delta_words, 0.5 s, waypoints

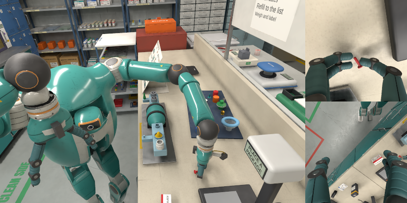R -233 369 321, 0 100 0, 66 0 75, 126, tips 0 -75 146, 12 74 147, -12 74 147. L 171 681 511, 1 100 5, -35 5 -94, 14, tips 0 16 129, 12 -15 130, -12 -15 130. Base. Camera 694, -2 54 84, 100 5 0

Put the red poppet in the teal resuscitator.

R right 0 L down 14 tipaway 0 open 1t500500500i500500501m500500500 B500500500
